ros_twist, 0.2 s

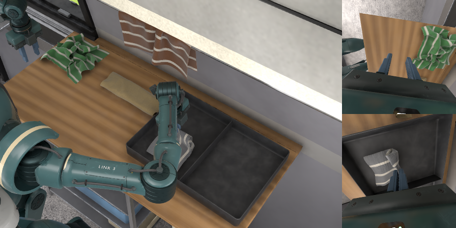R 490 -340 92, 19 -1 -98, 98 -1 19, 3. L 409 239 143, 0 0 -100, 100 -9 0, 38. Base. Camera -254 -878 1290, 50 38 -78, 60 -80 0

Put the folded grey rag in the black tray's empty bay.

right_twist: {linear: {x: 0.088, y: -0.004, z: -0.095}, angular: {x: 0.00, y: -0.16, z: 0.00}}
right_gripper: {position: 0.005}
left_twist: {linear: {x: 0.000, y: 0.000, z: 0.000}, angular: {x: 0.00, y: 0.00, z: 0.00}}
left_gripper: {position: 0.038}
cmd_vel: {linear: {x: 0.000, y: 0.000}, angular: {z: 0.00}}
